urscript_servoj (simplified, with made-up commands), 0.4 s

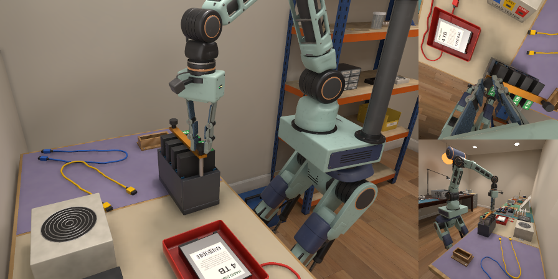R joints 1 19 23 100 -8 63 156, 477 136 209, 0 0 -100, 73 -68 0, 24. Torso joints 311. Base. Camera 696 808 569, -30 -84 -44, -94 33 1
servoj([0.0259, 0.3250, 0.3936, 1.7428, -0.1404, 1.1023, 2.7292])
rq_move(211)
set_torso([0.311])
set_base([0.000, 0.000, 0.0000])

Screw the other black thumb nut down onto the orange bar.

servoj([0.0300, 0.3297, 0.4015, 1.7405, -0.1531, 1.1063, 2.6778])
rq_move(192)
set_base([0.000, 0.000, -0.0001])
